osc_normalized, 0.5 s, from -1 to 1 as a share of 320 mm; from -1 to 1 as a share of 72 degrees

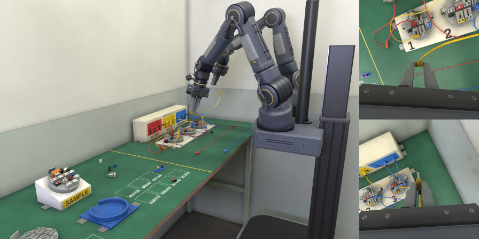R 519 -242 271, 42 -16 -89, -34 -94 1, 10. L 459 159 186, 22 13 -97, -37 -90 -20, 18. Base. Camera -173 1400 483, 48 -84 -24, -87 -49 -1

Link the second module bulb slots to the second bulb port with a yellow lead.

[0.271, -0.056, 0.200, 0.003, 0.001, 0.233, 0.99, 0.172, -0.333, -0.122, -0.035, -0.154, 0.322, 1.00, 0.000, 0.000, 0.000]
